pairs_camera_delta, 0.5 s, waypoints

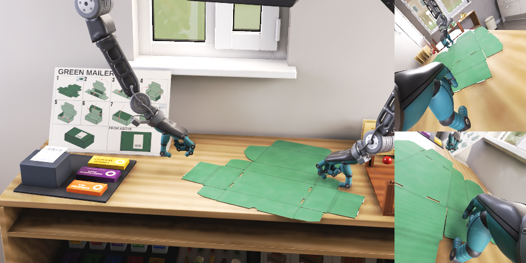R 427 164 1874, -10 88 47, -74 -38 55, 30, tips 16 15 107, 16 78 108, 6 44 74, -10 40 66. L -62 87 1965, 13 93 35, -97 5 24, 30, tips 16 -16 107, 16 -78 107, 6 -44 74, -10 -40 66. Base. Camera 867, 1 -92 -38

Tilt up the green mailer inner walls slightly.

R: position x=-43 y=-8 z=+19 rotation rx=+0.1 ry=-0.1 rz=+0.2 grip=-1 thumb thumb_x=+0 thumb_y=+0 thumb_z=+0 index index_x=+0 index_y=+0 index_z=+0 middle middle_x=+0 middle_y=+0 middle_z=-1 ring ring_x=+0 ring_y=+0 ring_z=+0 | L: position x=+0 y=+0 z=+0 grip=-1 thumb thumb_x=+0 thumb_y=+0 thumb_z=+0 middle middle_x=+0 middle_y=+0 middle_z=-1 ring ring_x=+0 ring_y=+0 ring_z=+0 | base forward=+0 left=+0 turn_left=+0.0
